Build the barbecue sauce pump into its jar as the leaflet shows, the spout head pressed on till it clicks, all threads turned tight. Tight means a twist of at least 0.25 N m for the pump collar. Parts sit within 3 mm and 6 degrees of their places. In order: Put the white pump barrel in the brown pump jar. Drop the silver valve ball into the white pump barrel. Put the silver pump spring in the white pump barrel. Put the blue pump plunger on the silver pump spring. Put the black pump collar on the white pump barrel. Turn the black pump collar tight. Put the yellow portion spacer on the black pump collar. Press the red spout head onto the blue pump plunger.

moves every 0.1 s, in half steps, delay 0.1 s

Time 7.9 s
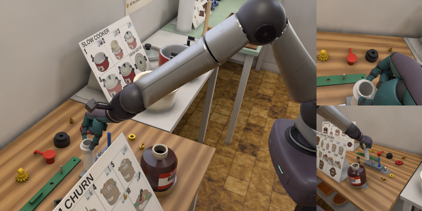C535 R458660424473594480441500581018t515525625i515571625m506543574r490540566l479539560e555553403

Rt501510498i501490498m500500497r500500497l500500497
Rt502515497i502486497m500500497l501500497
R502494501m500500497r500500497
R502472501t501515496i501486496m500500497r500500497l501501498
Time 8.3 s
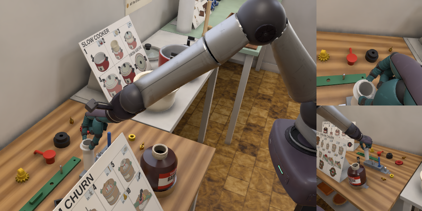C535 R458660424473594480441500581015t515526624i516569625m506543571r490540563l479539557e555553403

R503446502m500500497l501500498
R509424502500502500500m500500497r500500497l500500498
R519414502500506500500i502486497m500500497l500500498e548456516
R550412500500512500500m500500497r500501497l500500498
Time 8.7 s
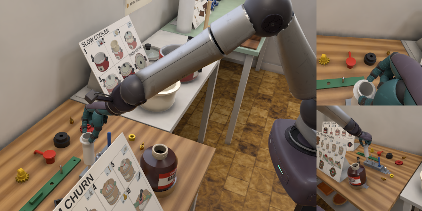C535 R458652424473594480442500581015t515526624i514569625m506543567r490540560l479540554e558549406

R581414498500516500500
R608418499500520500500t501513497m500501498r500501498l500501498
R622422501500522500500
R624426500500522500500
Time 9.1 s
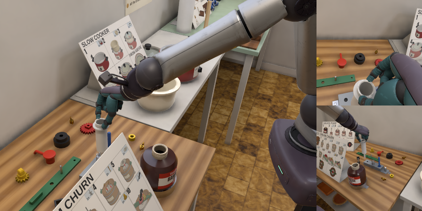C535 R471638424470594482449500586015t515526624i515570625m506544564r490541558l479540552e571540405

R627428500500522500500m500501498r499501499l500501499
R627428500500522500500
R629428501500522500500
R629432501501522498500r500502499
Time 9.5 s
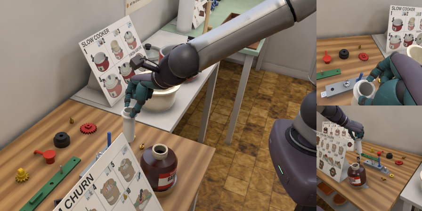C535 R491626424468594486460500592016t515526624i515569625m506545562r490542556l478541551e592531406

R624442500500522497500
R600476500500516497500
R570510500500512497500
R539524502
